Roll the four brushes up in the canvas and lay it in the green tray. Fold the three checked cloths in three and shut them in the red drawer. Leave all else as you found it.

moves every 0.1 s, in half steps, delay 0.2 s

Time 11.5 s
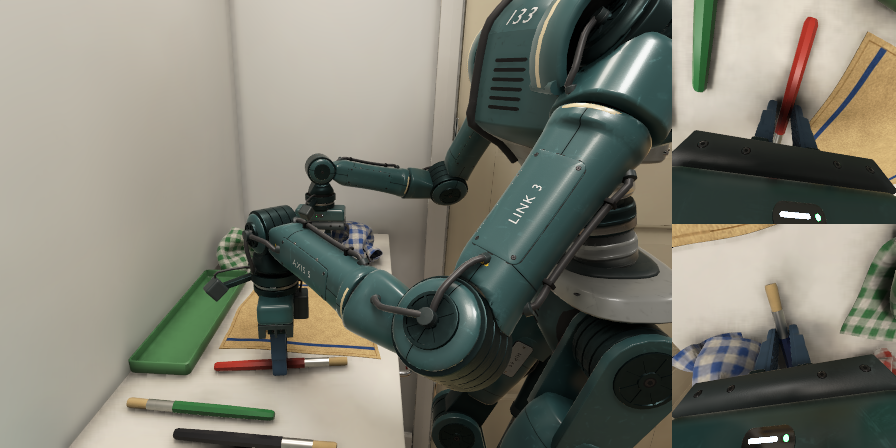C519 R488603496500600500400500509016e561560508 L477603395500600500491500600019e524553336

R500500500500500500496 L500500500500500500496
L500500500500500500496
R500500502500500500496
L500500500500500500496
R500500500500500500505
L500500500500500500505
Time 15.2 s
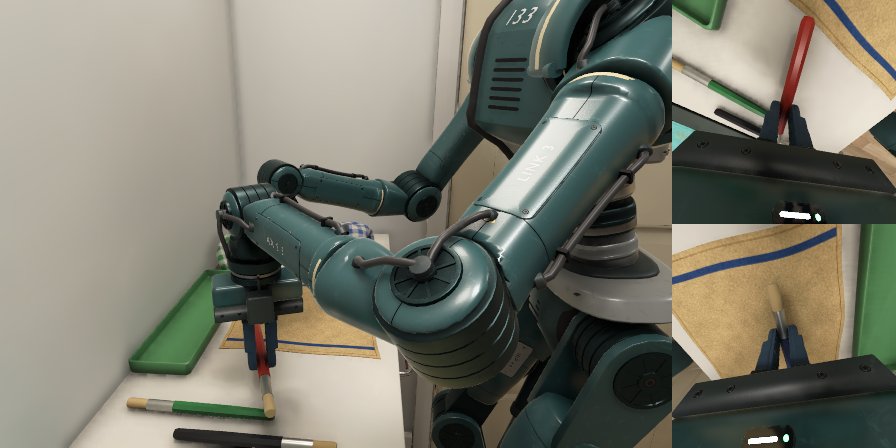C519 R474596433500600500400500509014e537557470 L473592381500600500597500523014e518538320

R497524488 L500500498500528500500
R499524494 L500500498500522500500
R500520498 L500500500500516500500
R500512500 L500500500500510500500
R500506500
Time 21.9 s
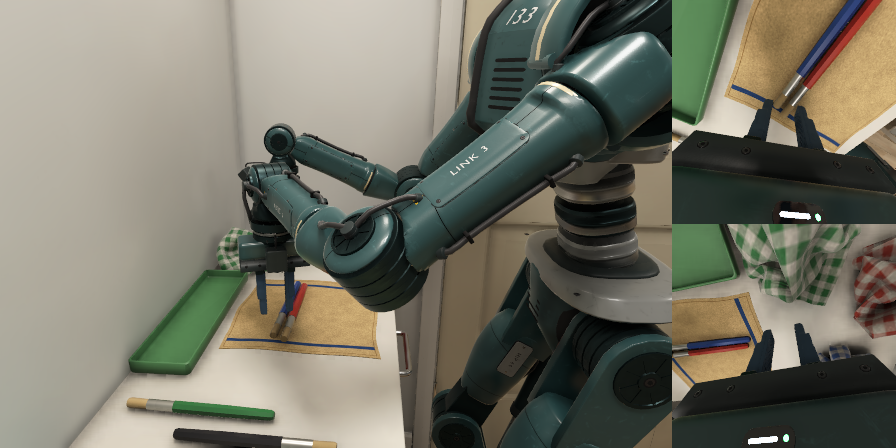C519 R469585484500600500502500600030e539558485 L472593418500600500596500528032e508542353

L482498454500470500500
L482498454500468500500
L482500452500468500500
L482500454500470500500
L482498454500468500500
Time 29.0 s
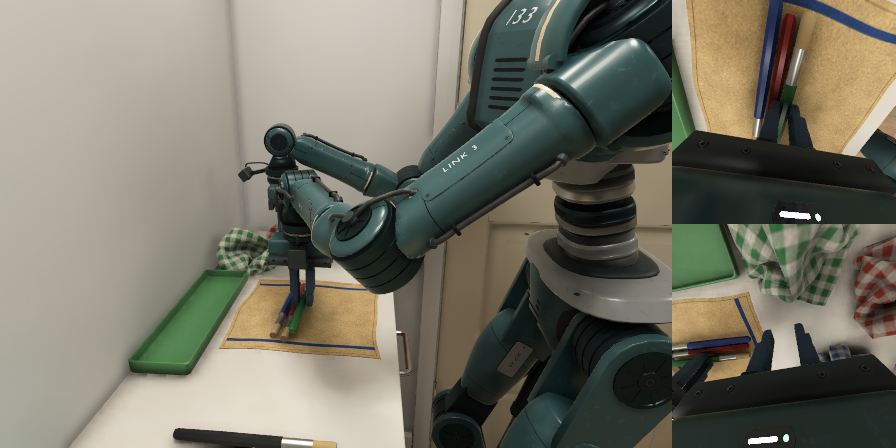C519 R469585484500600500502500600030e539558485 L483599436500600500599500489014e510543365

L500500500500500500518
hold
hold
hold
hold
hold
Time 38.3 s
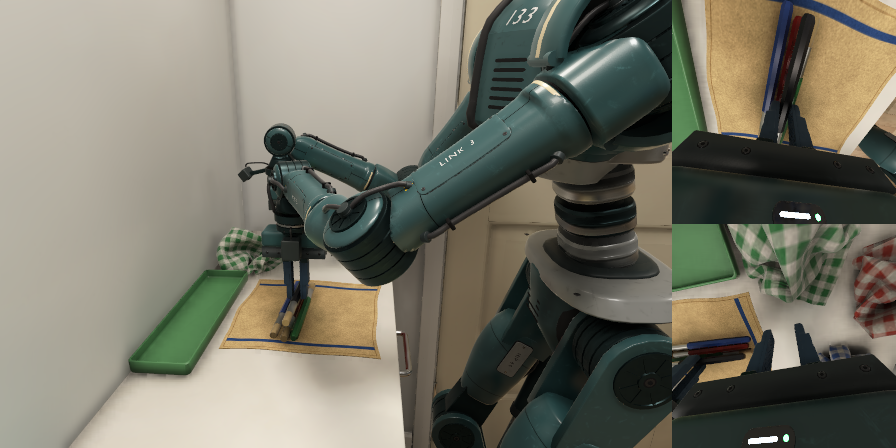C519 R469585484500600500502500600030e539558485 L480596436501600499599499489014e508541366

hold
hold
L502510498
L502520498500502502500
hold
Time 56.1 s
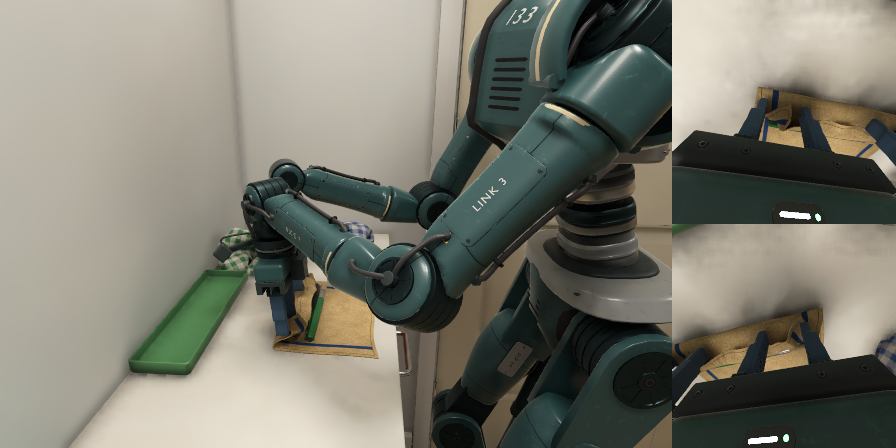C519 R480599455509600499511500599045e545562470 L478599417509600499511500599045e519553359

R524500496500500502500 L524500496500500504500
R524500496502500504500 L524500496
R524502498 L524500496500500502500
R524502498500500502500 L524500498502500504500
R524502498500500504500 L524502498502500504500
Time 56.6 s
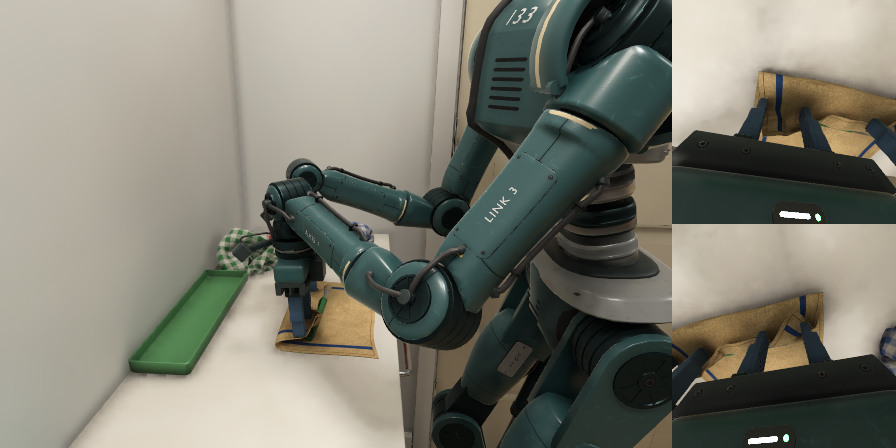C519 R487598454506600500511500599045e553566470 L484598416506600499511500599045e523557356

R524502498501500506500 L524502498500500504500
R522504496501500506500 L522504498499500506500
R520506496499500506500 L520506498501500506500
R514510497 L516510498502500504500
R510514501 L510514499500500502500
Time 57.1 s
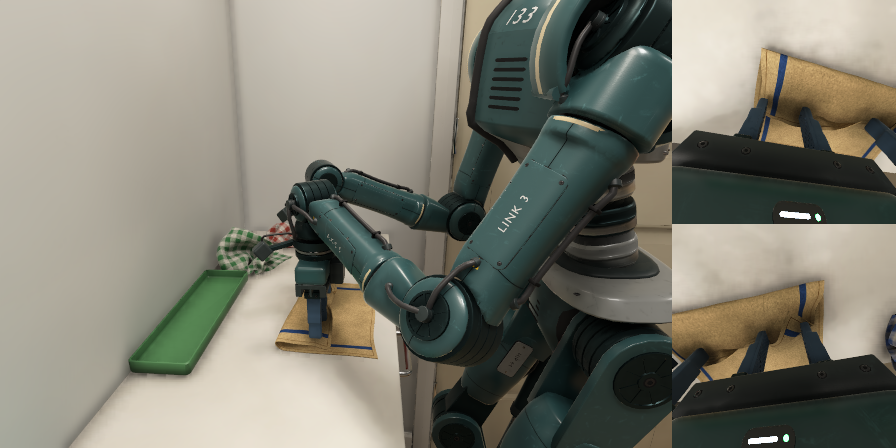C519 R494599453501600500511500599045e561568471 L491599415501600500511500599045e528559352

R506514501502500500500 L506514499
R506518501 L506518499
hold
hold
hold
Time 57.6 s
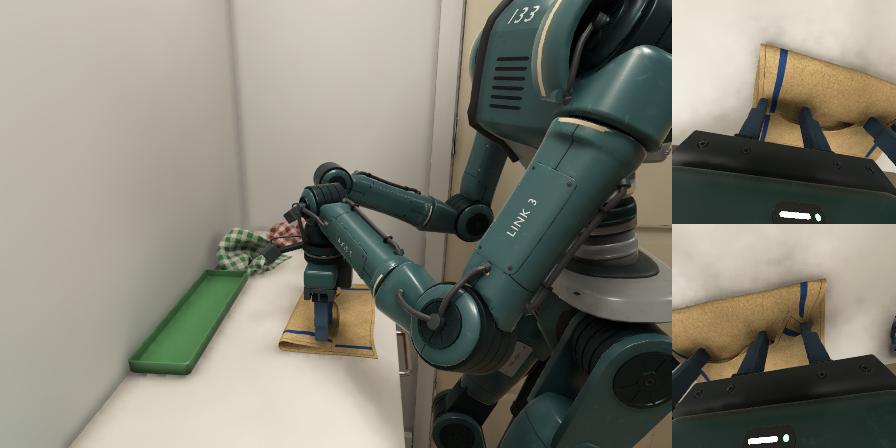C519 R495600453498600500511500599045e564569471 L493600415499600501511499599045e531560351

R502502502 L502516498
R498484502501498494500e480496520 L504514496494502495500
R492472501e449482592 L502512496492502495500
R496468504502500496500e443472609 L500510498494500495500
R501478508e466478561
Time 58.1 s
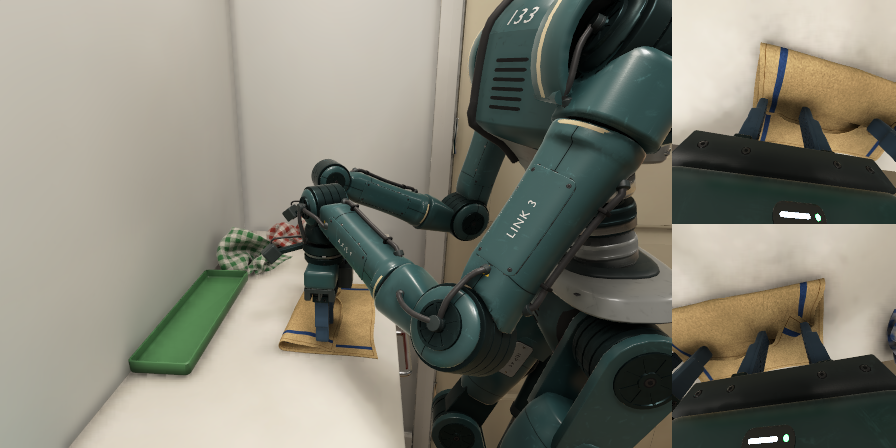C519 R495598453500600500510500599045e563569473 L493600415500600501512499599045e531561350

Re488490517
L500500500498500500500
L500500500
hold
hold
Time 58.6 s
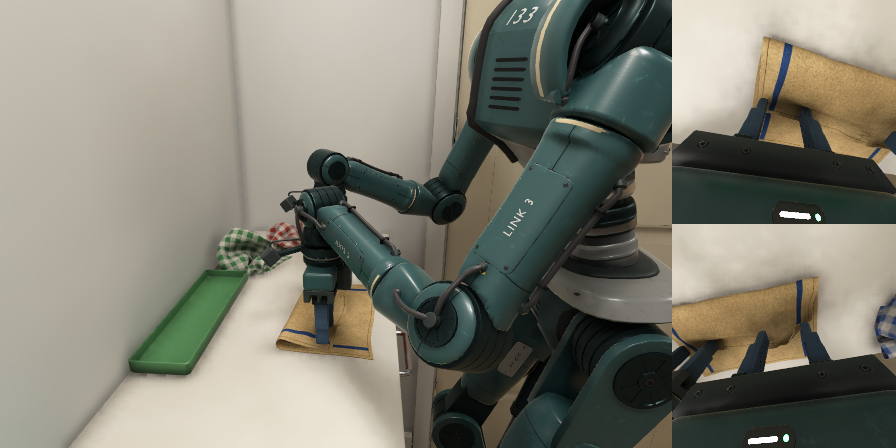C519 R495594453502600501510499599045e555565488 L493601415501600499511501599045e530560351

hold
R494500499500500500492 L500500500
R486498501
R478496502498500498500
R472496501
R468496503498502498500
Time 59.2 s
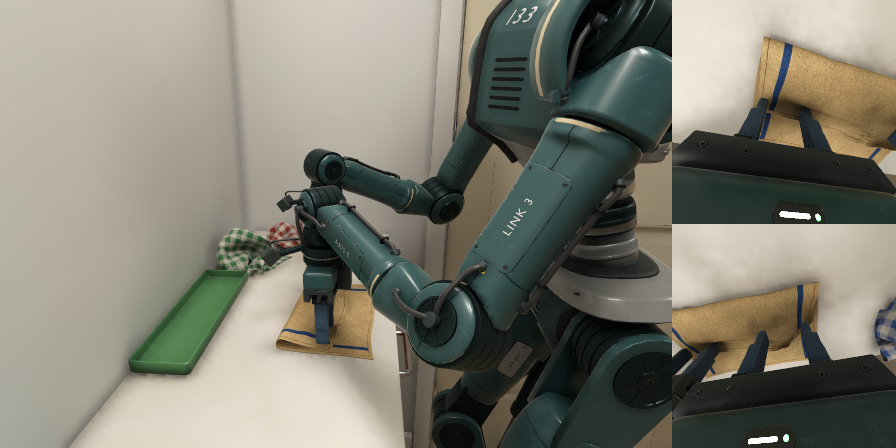C519 R493594454502600501510499599045e554565488 L493601415501600498511501599045e530560351

R463496505
R464498503500500498492
R466498503500500498500
R472504503498500498492
R480512502498500496500
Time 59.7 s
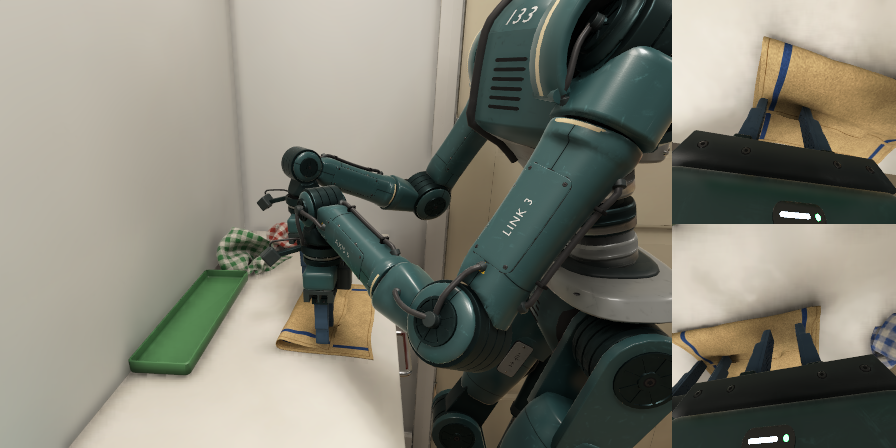C519 R484593454505600500511500599031e546561486 L493601415501600498511501599045e530560351

R488524501500500496495
R496530500500500496500
R510524499
R520516498
R528508497500500500500
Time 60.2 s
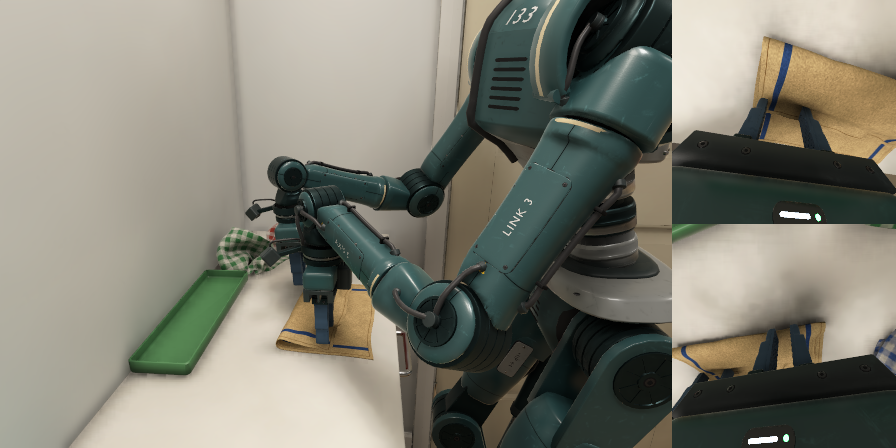C519 R480598455508600499511500599018e542560484 L493601415501600498511501599045e530560351

R535504495
R537502495
R536500497500500502500
R536500497500500504500
R535502495501500506500
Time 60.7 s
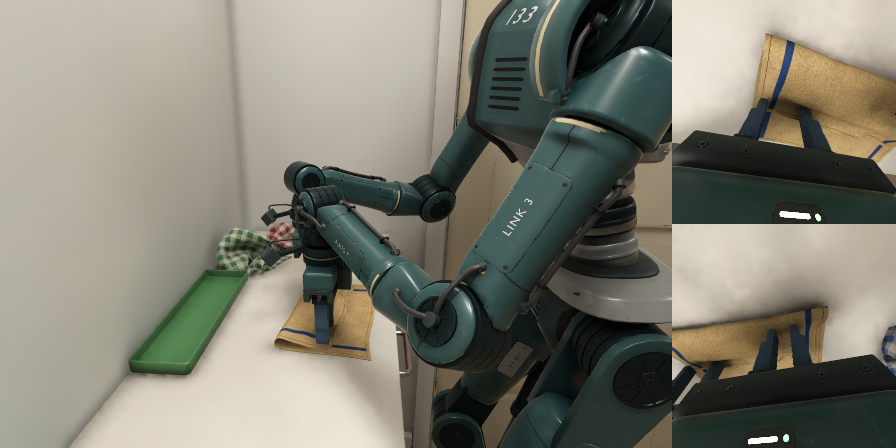C519 R489599454508600499511500599018e548563485 L493601415501600498511501599045e530560351

R535504495501500506500
R532506497501500506500
R530508497499500506500
R528508497499500506500
R524508498
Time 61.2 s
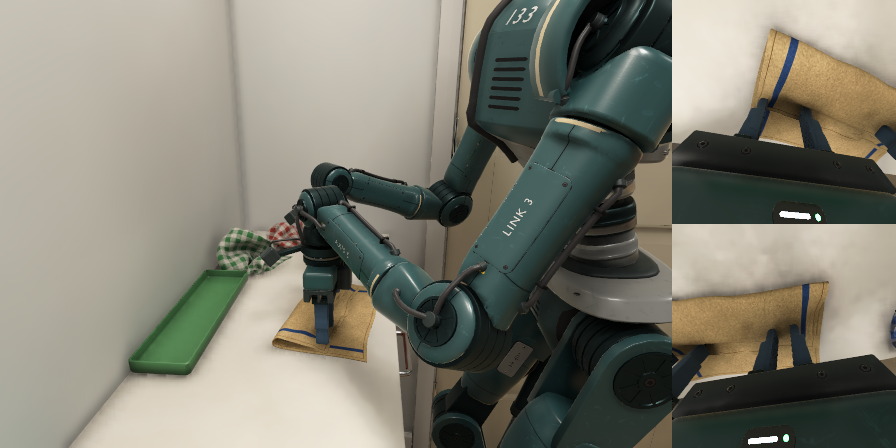C519 R498600453502600500511500599018e558566488 L493601415501600498511501599045e530560351

R518510500
R510510499
hold
hold
hold
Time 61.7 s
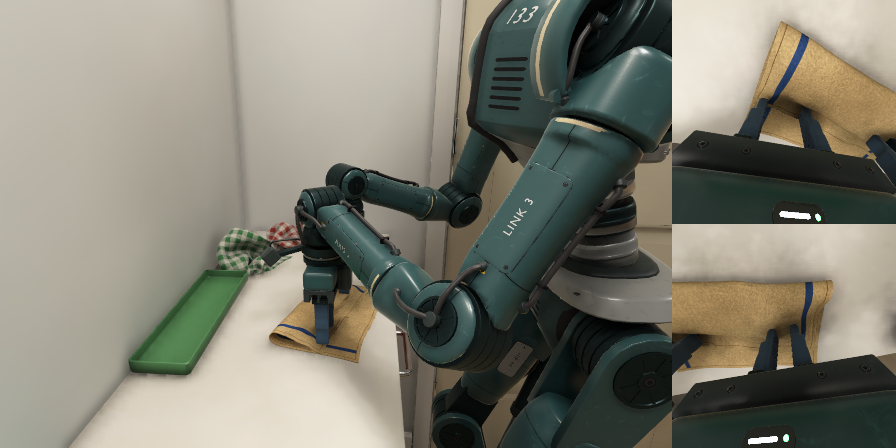C519 R502600452499600499511501599018e564567489 L493601415501600498511501599045e530560351

hold
hold
hold
hold
hold
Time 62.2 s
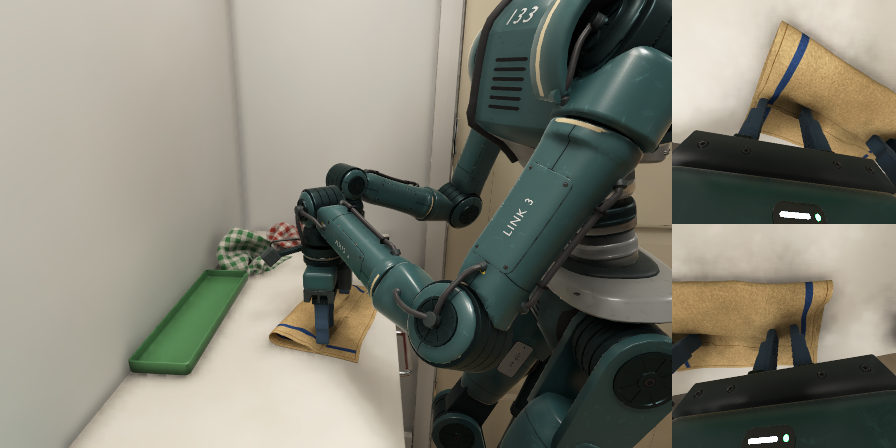C519 R502600452499600499511501599018e564567489 L493601415501600498511501599045e530560351

hold
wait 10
R504508500500500496492 L500500500500500500492
R504506500498502496500 L500494496500504502500
R502504500496502498494 L503488490501510506492
R502498498492504497496 L503482486501516508500
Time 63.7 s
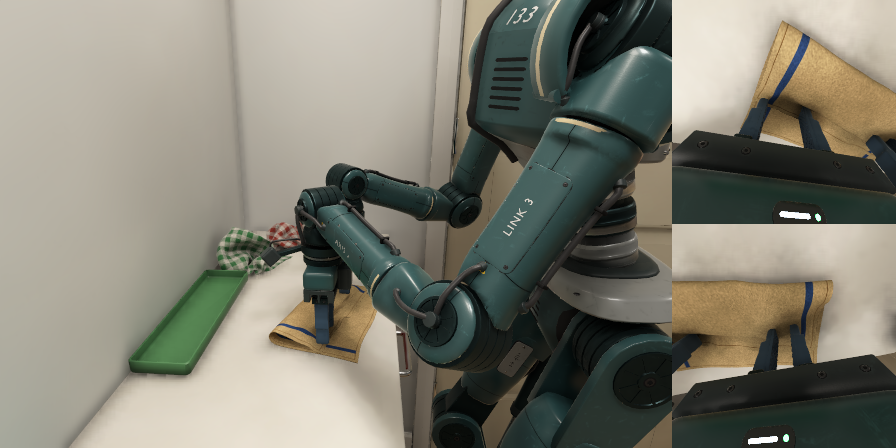C519 R502600452499600500511501599014e564567489 L493601415501600499511501599040e530560351

R500492496490506499500 L506478484503520510492
R497490494490506501497 L507480489505524513500
R495490493488506501503 L509484495507526515492
R493494491488504501500 L510490505511526513500
R493498491490504501500 L511496511511524513493
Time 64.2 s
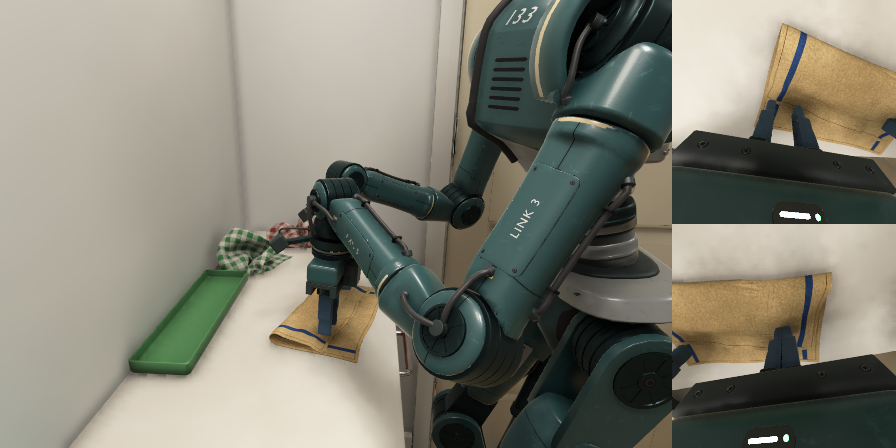C519 R503599451500600492515507599000e565568489 L495596412492600501527501596024e531560344

R493500491490504503500 L513500513511524513500
R493498489490504503500 L512500517513526511500
R493498489490504503500 L512500517513526511500
R491500489490504503500 L512500517513524513500
R491500489490504503500 L512500517513524513500
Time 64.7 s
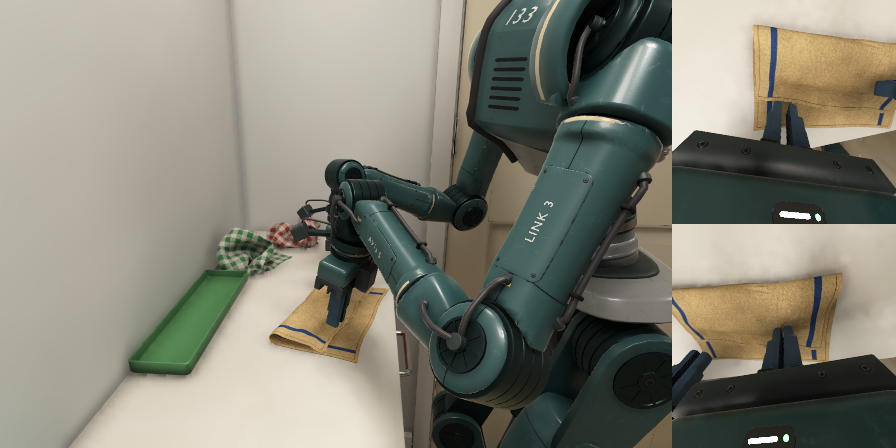C519 R501598449497598482519518596003e566568487 L498595414482597515550496587008e533559337

R493498489490504501500 L512500517513524511503
R493498491490504501500 L512500517513524511503
R491498491490504503500 L512500517513526513496
R491498489490504503500 L514498517513526513500
R493500489490504503500 L515498515513524513495
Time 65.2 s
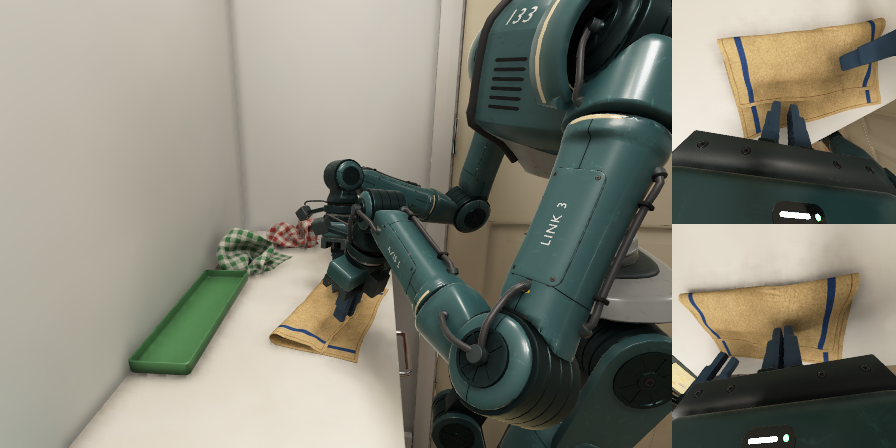C519 R498597446495596472523528593003e568569486 L501595419476592532569493572011e537558331

R493500491490504503500 L514500517513524511500
R493498489490504503500 L514500517513526511500
R491498489490504503500 L514500517513526513500e498488480
R491500491490504503500 L516502518513524513500
R493502491490504501500 L512506521513524511500
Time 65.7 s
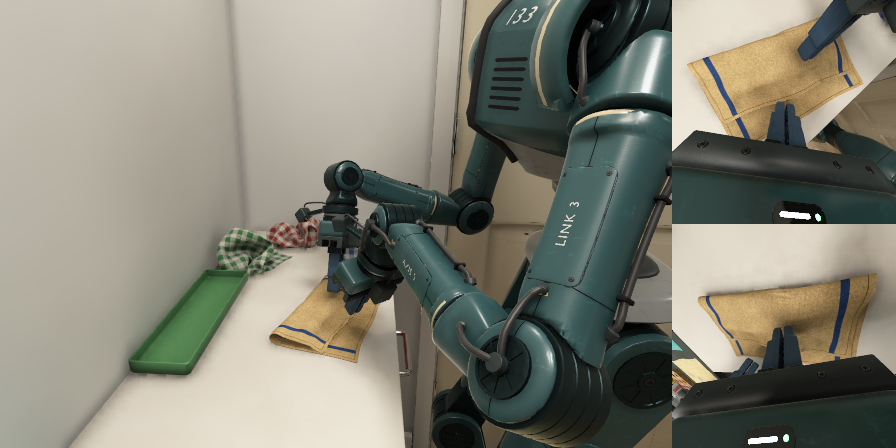C519 R496597443491593463525538589003e569569484 L505595424474583549585496552002e539556324

R493502491490504501500 L512514525511524509500
R493504491492504503500 L509518527511522507500
R493508491492504503500 L507522529512518503500
R495508491 L506520523510514501500
R496504496498500502500 L503514514506510503500
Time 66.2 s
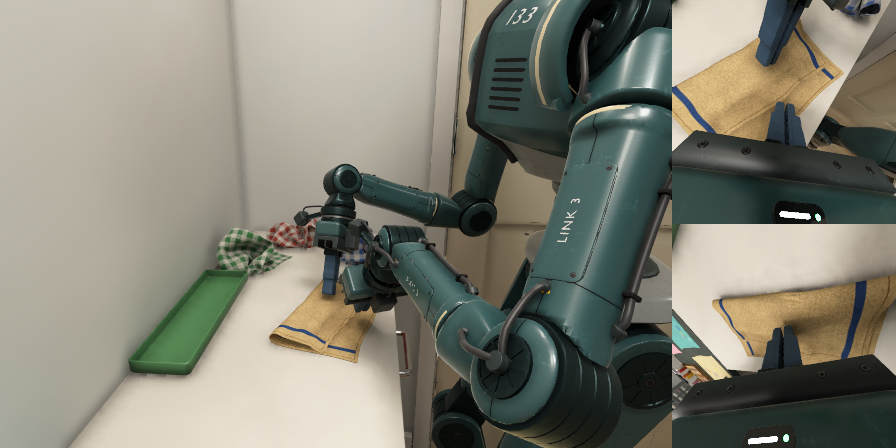C519 R494597441487588455527547584003e570570482 L508597430479574563595500531002e538555322

L501508506
R500502500
hold
hold
L500504500
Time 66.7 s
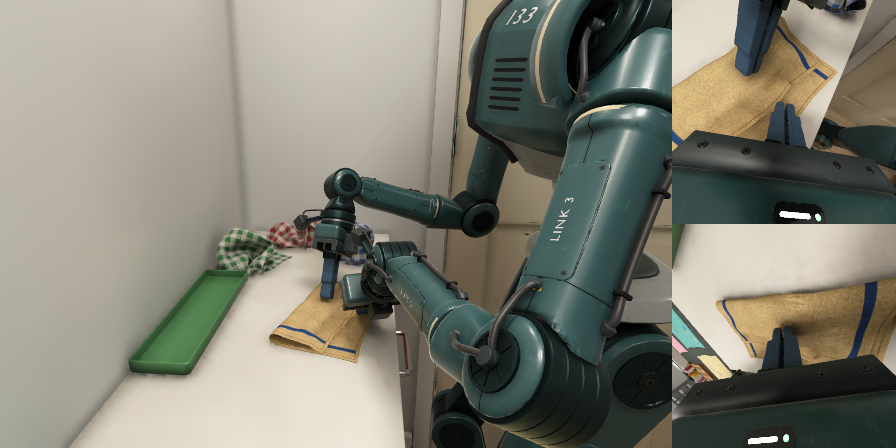C519 R493598440486587453527549583003e571570482 L509600434483571568597500524002e537555323

L502508500502502498500
L504508500
L502508500500500500500
hold
hold
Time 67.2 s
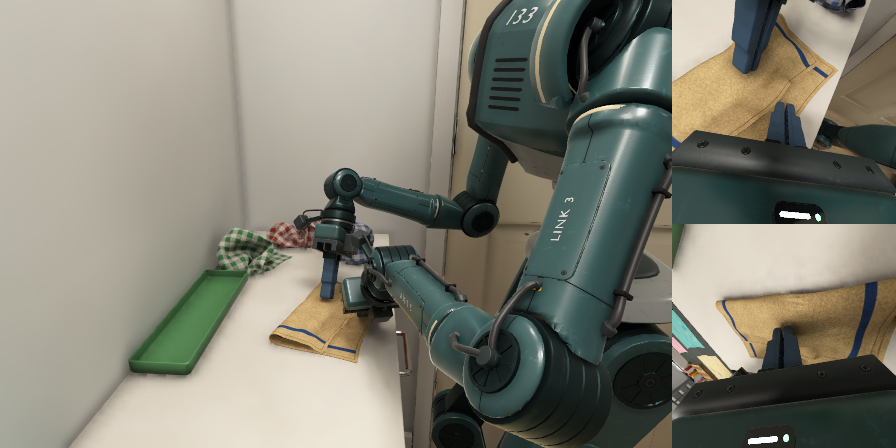C519 R493598440486587453527549583003e571570482 L510602434484570569597500523002e537555323

hold
R496502500
R490502503
R485502505
R485502505
R485502505
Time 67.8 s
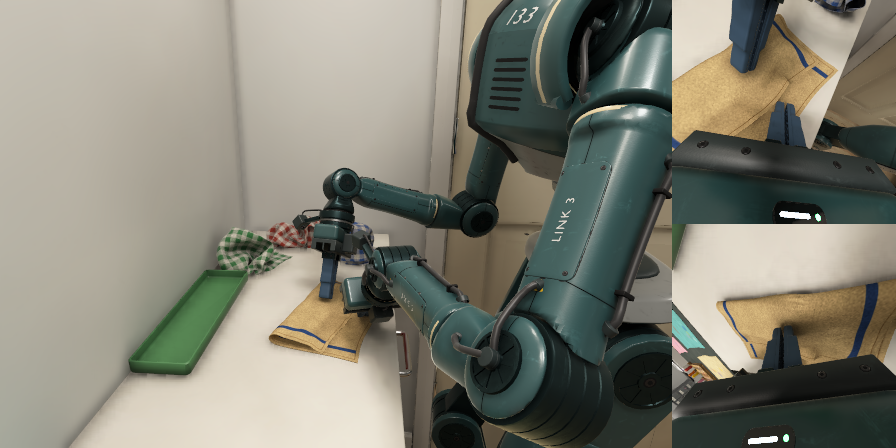C519 R492598440486587453527549583003e570570482 L510602434483570569597500523002e537555323

R485502505
R485502505
R485502505
R484502504
R484502504
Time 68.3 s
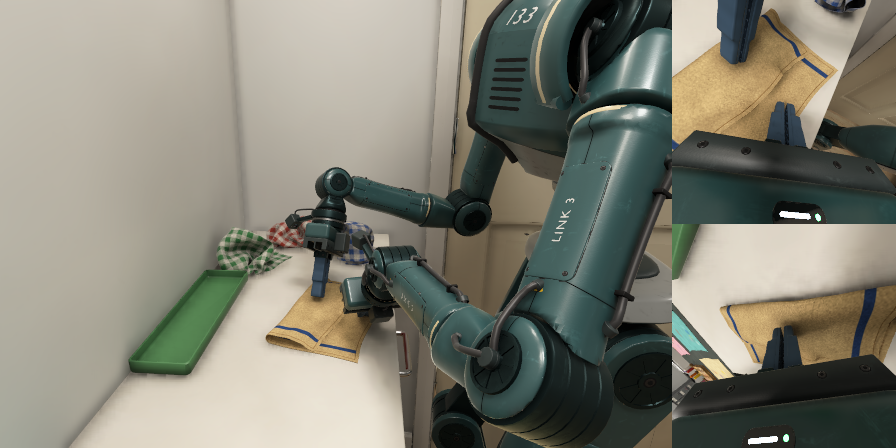C519 R488598441486587453528549583003e567569482 L510602434483570569597500523002e537555323

R485502505
R485502505
R485504507
R485504505
R485502505
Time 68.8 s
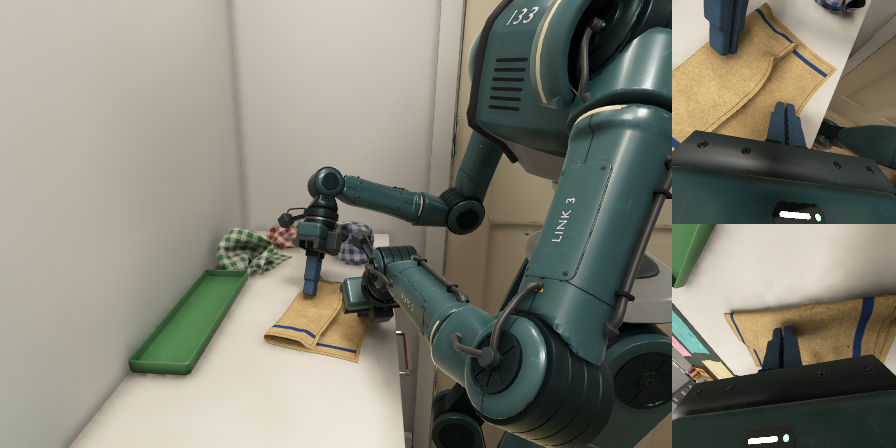C519 R484598442486587453527549583003e563569482 L510602434483570569597500523002e537555323

R485502505
R484502504
R485502505
R489504505
hold
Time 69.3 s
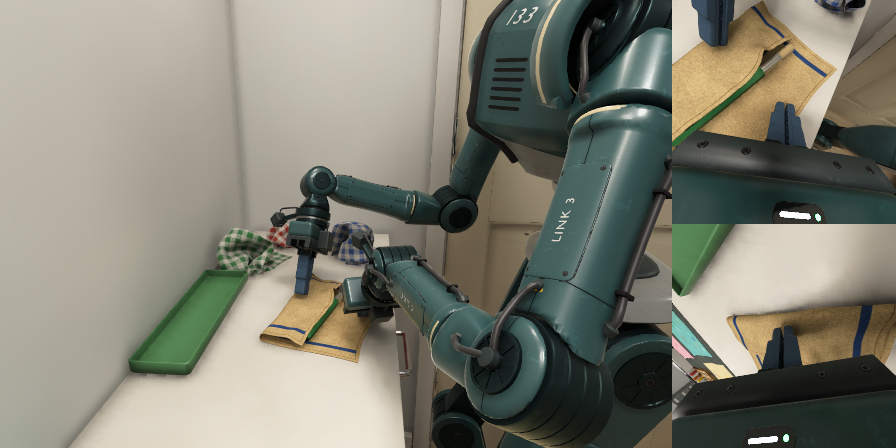C519 R480598443486587453527549583003e560568482 L510602434483570569597500523002e537555323

hold
R500502500
hold
Re499498512
R500502500e495492534
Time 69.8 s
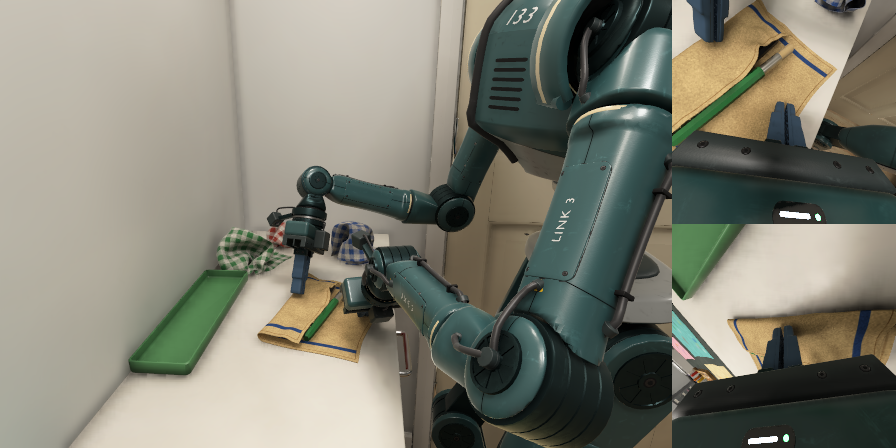C519 R479598444485587453527549583003e558567482 L510602434483570569597500523002e537555323

R500502502e491488549
Re489484553
R500500502500502500540e489484547 L500502498498498500540
R502492504502502498540e491486535 L499494492498496498540
R506484505504500498540e492490523 L497484486498494498539
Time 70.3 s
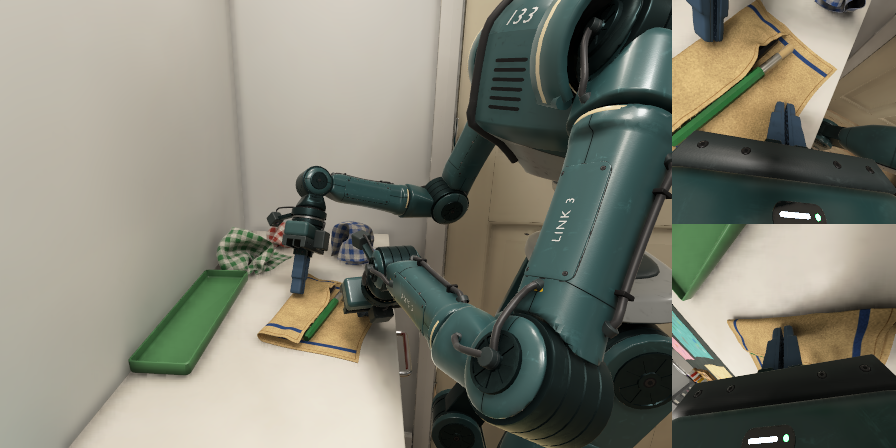C519 R479598444486587453527549583003e556565491 L510602434483570569597500523002e537555323

R511478507508500499532 L494476477496488500500
R517476510512500501500 L495474471494482499500
R521480510514502505500 L491478467494476497500
R527488513515502507500 L491484467494472497500
R533494513517502510500 L493490469496470498500
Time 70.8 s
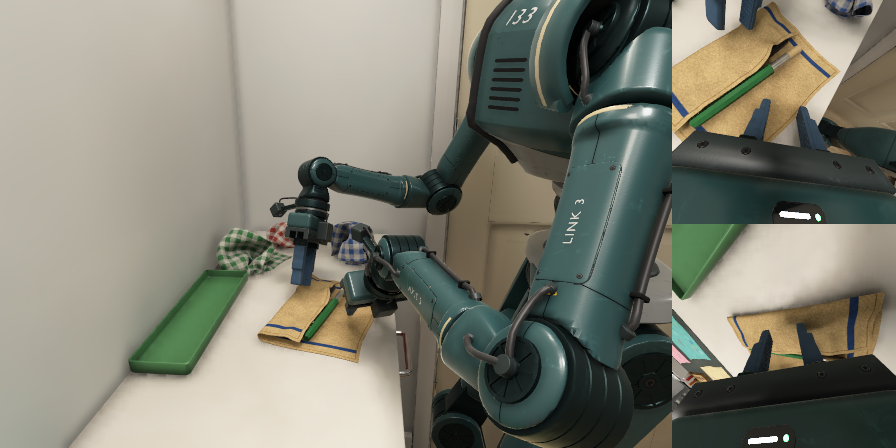C519 R481594446486590459528544585040e555562498 L509597429478573565595500533042e540555320

R535498513517504510500 L493492471496470498500
R535498513517504510500 L491494471496470498500
R535498513517502510500 L491496469496470498500
R537500514517502508500 L493496469496470498500
R535500513517502508500 L493494469496470498500
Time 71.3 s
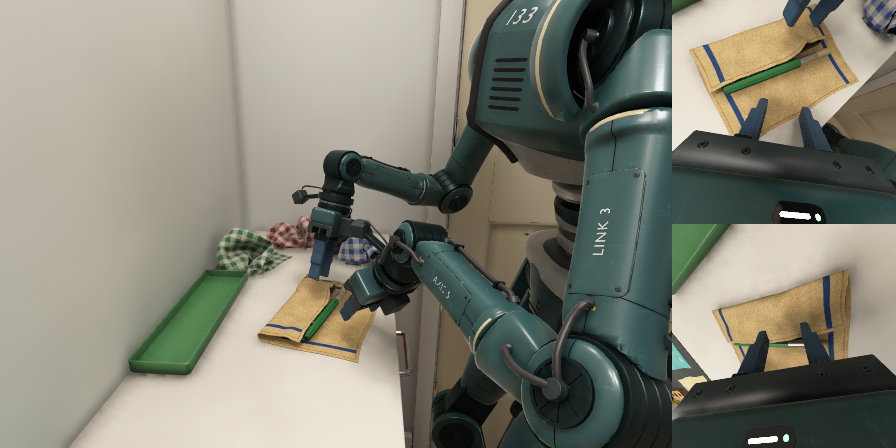C519 R490592449476594474528532590045e563563502 L506594421463576554582499557045e548557319

R535500511517502510500 L493494469496470498500
R535500511517504510500 L493496471496470498500
R537500510517504510500 L495496473496470498500
R537504508519502512500 L496500478496470496500
R540510504521502516500 L495504485496472496500
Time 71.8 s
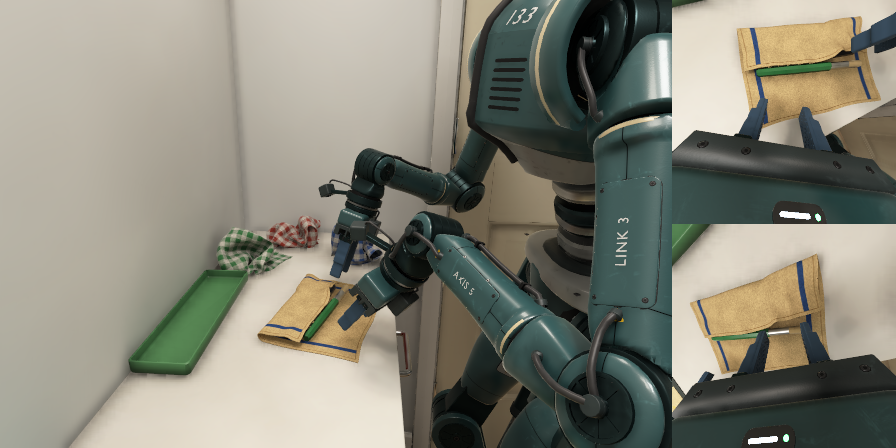C519 R500592453468594490528520594045e571563505 L504593412452579539562499579045e555559320

R540512500520502520500 L497510492498474498500e512514525
R541514496522502520500 L498514496498474498500e511516527
R537518493520502520500 L500518498498474498500e515516532
R529522495516500518500 L502524500498480498500
R524526498511500511500 L502526500498488498500
